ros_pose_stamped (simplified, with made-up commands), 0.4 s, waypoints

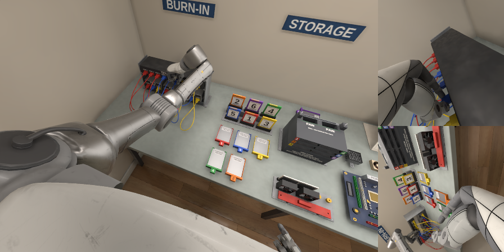R 230 -224 199, 62 71 32, 49 -4 -87, 9, tips 16 33 135, 16 68 135, 7 47 80, -11 44 71. L 753 367 160, 2 7 -100, 3 -100 -7, 2, tips 17 -38 134, 17 -64 135, 7 -48 68, -11 -46 60. Base. Head 22 55. Camera 119 27 746, 53 22 -82, 38 -93 0
right_pose: {position: {x: 0.2295, y: -0.2244, z: 0.1991}, orientation: {x: -0.578, y: 0.092, z: -0.431, w: 0.687}}
right_gripper: {position: 0.0086}
right_thumb: {thumb_x: 0.0156, thumb_y: 0.0326, thumb_z: 0.1345}
right_index: {index_x: 0.0164, index_y: 0.0682, index_z: 0.1353}
right_middle: {middle_x: 0.0072, middle_y: 0.0467, middle_z: 0.0801}
right_ring: {ring_x: -0.0107, ring_y: 0.0438, ring_z: 0.0709}
left_pose: {position: {x: 0.7527, y: 0.3669, z: 0.1602}, orientation: {x: -0.999, y: -0.013, z: -0.010, w: 0.037}}
left_gripper: {position: 0.0020}
left_thumb: {thumb_x: 0.0166, thumb_y: -0.0381, thumb_z: 0.1335}
left_index: {index_x: 0.0171, index_y: -0.0643, index_z: 0.1353}
left_middle: {middle_x: 0.0069, middle_y: -0.0484, middle_z: 0.0679}
left_ring: {ring_x: -0.0109, ring_y: -0.0463, ring_z: 0.0601}
base: {forward: 0.0000, left: 0.0000, turn_left: 0.000}
head: {pan: 0.385, tilt: 0.959}

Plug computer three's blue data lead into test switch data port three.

right_pose: {position: {x: 0.2297, y: -0.2245, z: 0.1991}, orientation: {x: -0.578, y: 0.091, z: -0.431, w: 0.687}}
right_thumb: {thumb_x: 0.0154, thumb_y: 0.0324, thumb_z: 0.1339}
right_index: {index_x: 0.0164, index_y: 0.0680, index_z: 0.1353}
right_middle: {middle_x: 0.0071, middle_y: 0.0468, middle_z: 0.0802}
right_ring: {ring_x: -0.0107, ring_y: 0.0439, ring_z: 0.0706}
left_pose: {position: {x: 0.7620, y: 0.3669, z: 0.1592}, orientation: {x: -0.999, y: -0.012, z: -0.012, w: 0.037}}
left_gripper: {position: 0.0001}
left_thumb: {thumb_x: 0.0208, thumb_y: -0.0742, thumb_z: 0.1157}
left_index: {index_x: 0.0244, index_y: -0.0283, index_z: 0.1164}
left_middle: {middle_x: 0.0068, middle_y: -0.0476, middle_z: 0.0683}
left_ring: {ring_x: -0.0109, ring_y: -0.0457, ring_z: 0.0604}
base: {forward: 0.0001, left: 0.0000, turn_left: 0.000}
